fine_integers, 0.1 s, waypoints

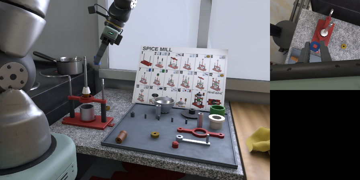R 475 17 262, -17 42 -89, 92 39 0, 21. Camera -289 -352 414, 91 27 -30, 29 -96 1
47475,1731,26207,-15122,-22761,-3631,2138

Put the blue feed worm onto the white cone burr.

48039,3664,28061,-14502,-23007,-3512,0
